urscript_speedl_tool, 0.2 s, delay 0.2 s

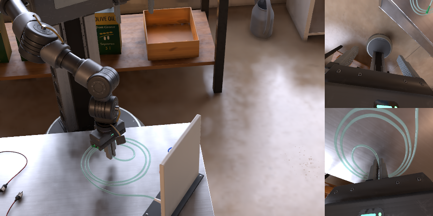R -193 1265 1154, 2 100 -1, -66 0 -75, 4. L -113 968 1517, 0 100 0, -88 0 -47, 110. Camera 1299, -1 68 73, 100 2 0

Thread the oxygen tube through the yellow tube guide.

speedl(in_tool([0.063, -0.020, -0.129, 0.01, 0.69, -0.10]), a=5) # right
rq_move(255) # right
speedl(in_tool([0.000, 0.000, 0.000, 0.00, 0.00, 0.00]), a=5) # left
rq_move(0) # left
